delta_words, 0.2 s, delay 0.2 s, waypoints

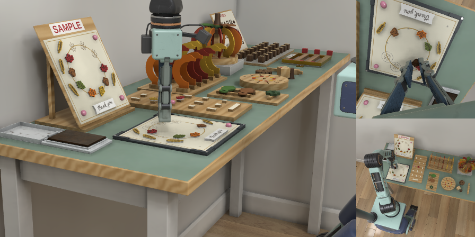R -24 346 1231, -1 100 1, 10 1 -100, 18. Base. Camera 401, 0 28 96, 100 -2 0

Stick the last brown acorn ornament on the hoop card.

R right 2 down 12 near 31 tipaway 0 close 4 B499500500
